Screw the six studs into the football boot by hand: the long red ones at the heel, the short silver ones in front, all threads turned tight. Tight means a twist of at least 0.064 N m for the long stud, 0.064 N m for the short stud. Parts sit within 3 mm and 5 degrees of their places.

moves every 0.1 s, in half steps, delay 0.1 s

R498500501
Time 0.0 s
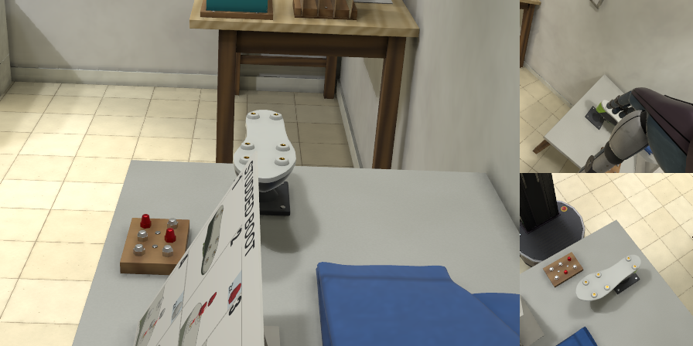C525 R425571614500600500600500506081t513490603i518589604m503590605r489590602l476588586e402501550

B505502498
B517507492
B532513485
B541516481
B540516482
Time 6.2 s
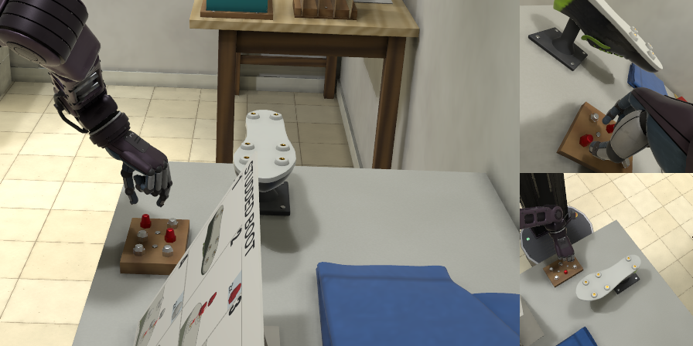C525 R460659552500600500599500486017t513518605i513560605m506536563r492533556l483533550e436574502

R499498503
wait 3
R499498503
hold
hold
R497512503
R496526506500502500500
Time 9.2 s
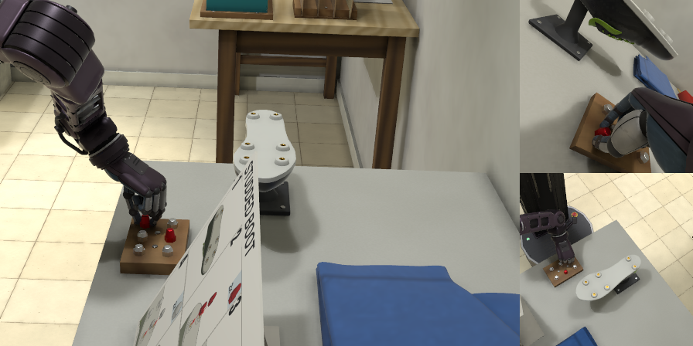C525 R460668553500600500599500483004t513526605i513550605m506537560r492533553l482533548e438582504

hold
Rm500500497r500500498l500500498
R501496502
R499486503
R499468503m500500498r500500498l500501498
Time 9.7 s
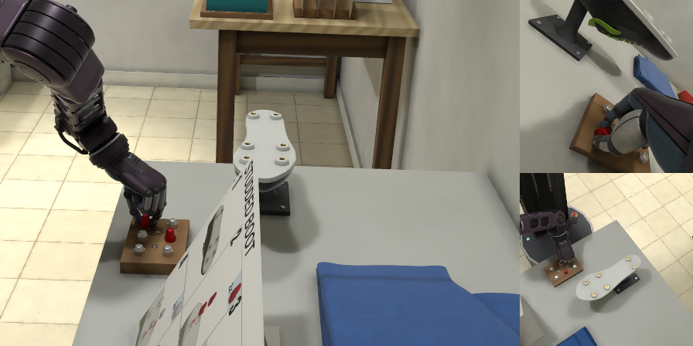C525 R460668553500600500599500483004t513527605i514550606m506537555r492533550l482533546e438582504

R499448503
R502426506500498500500
R511410513500494500500m500501499r500501499l500501499e494430494
R523400522500494500500e495416498
R532402531500494500500
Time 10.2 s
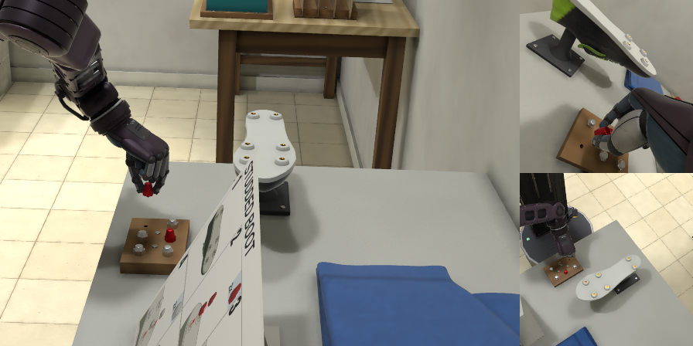C525 R461652554500600500599500485004t513527605i514550606m506537553r492534548l482534544e437571502

R541408538500494500500
R550414544500494500500r500501499l500501499
R558422547500492500500
R565432555500492500500
R571448561500494500500
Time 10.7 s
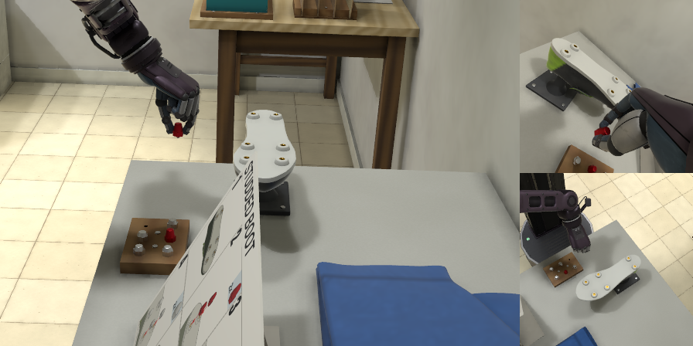C525 R473630564500600500600500491004t513527605i514550606m506538553r492535547l482535543e437555507

R577464566500494500500t502511497r499501500
R580478567500494500500e525498568
R582488568499494498500e526506578
R582496568499494498500
R583498570499494498500e527540573
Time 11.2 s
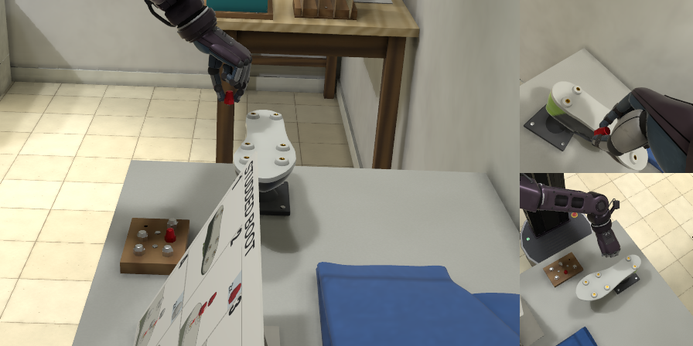C525 R493624580500600500600500496004t513527605i514550606m506538553r491536547l482535543e442551523

R579502565501494497500e524554566
R567508555501494497500
R549514540
R529518526499498498500
R513518512
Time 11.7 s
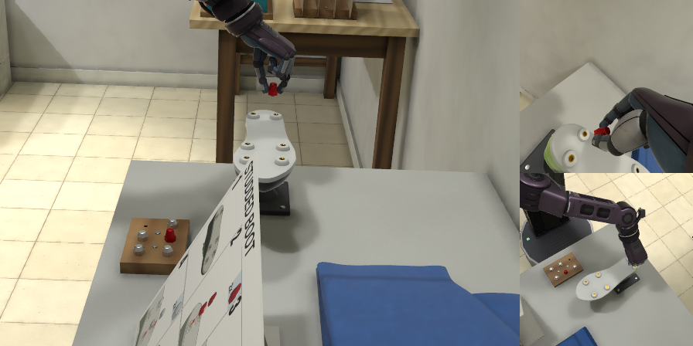C525 R510625593500600500600500500004t513527605i514550606m506538553r491536547l482535543e447561540

hold
hold
R498500501
hold
R499502503
R499516503
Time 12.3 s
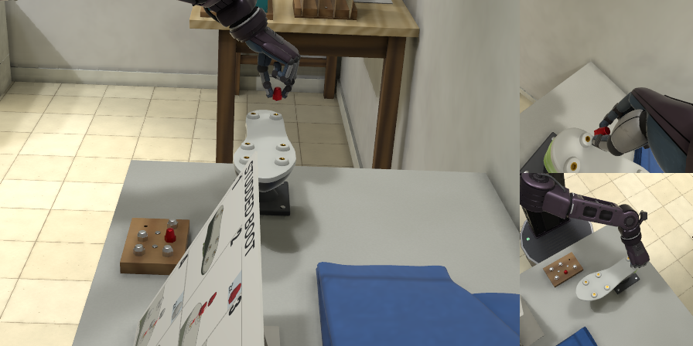C525 R511627594500600500600500501004t513527605i514550606m506538553r491536547l482535543e447564542

R499528503
R499530503
R499524503
R498514501
R498508501
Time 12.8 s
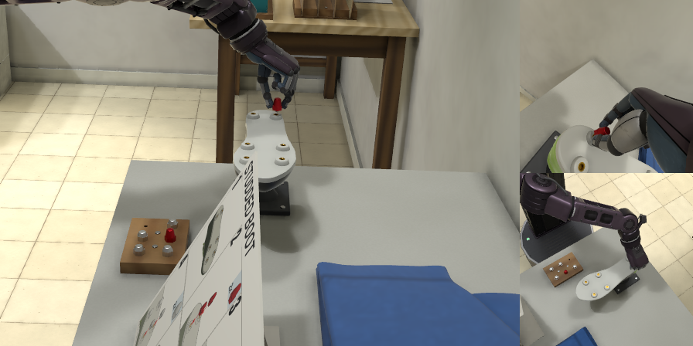C525 R511632595500600500600500501004t513527605i514550606m506538553r491536547l482535543e448567543

hold
hold
R498502501t501509498i501493498
R497504499t500503499i500498499
Rt500499500i500501500
Rt500497500i500503500
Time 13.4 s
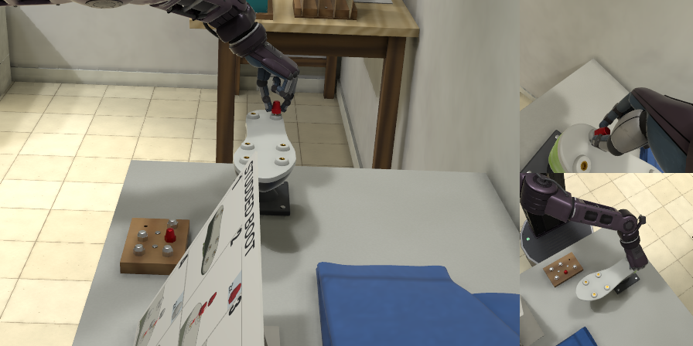C525 R511633594500600500600500501005t514526605i514550606m506538553r491536547l482535543e448568543

Rt500495500i500505500
Rt499493499i499508499m500500502r500500501l500499503
Rt499496500i499505500m500499506r500498505
Rt499498500m500498506r500499504l501498505
Rt500501500m500499506l500499502
